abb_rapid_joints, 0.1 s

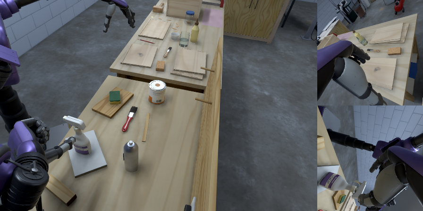R joints 53 138 -82 102 -6 105 -19, 204 -732 260, 69 57 -46, -64 77 0, 65, tips 26 19 218, 26 145 219, 11 76 130, -18 70 115, -38 68 104. L joints 105 14 -74 91 64 -98 72, 803 -10 309, 0 0 -100, -100 0 0, 168, tips 26 19 216, 37 -182 218, 7 -183 219, -22 -184 213, -49 -181 180. Torso joints 394. Camera 211 -1388 956, 43 60 -68, 85 -53 7
T_ROB_R: MoveAbsJ [52.6,138.3,-81.9,102.5,-5.6,104.8,-19.5], vmax, fine, tool0;
T_ROB_R: g_MoveTo 65.4;
T_ROB_R: Set_thumb [26.3,19.0,217.7];
T_ROB_R: Set_index [26.5,145.2,219.2];
T_ROB_R: Set_middle [10.9,75.9,129.9];
T_ROB_R: Set_ring [-17.7,70.3,115.4];
T_ROB_R: Set_little [-37.6,68.5,104.4];
T_ROB_L: MoveAbsJ [105.0,14.0,-74.5,91.1,63.6,-98.1,71.6], vmax, fine, tool0;
T_ROB_L: g_MoveTo 168.0;
T_ROB_L: Set_thumb [26.4,18.5,216.2];
T_ROB_L: Set_index [36.8,-182.5,218.3];
T_ROB_L: Set_middle [7.0,-183.0,219.2];
T_ROB_L: Set_ring [-21.9,-183.9,212.8];
T_ROB_L: Set_little [-49.0,-180.9,179.9];
Set_torso [394.0];

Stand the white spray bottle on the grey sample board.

Stop;
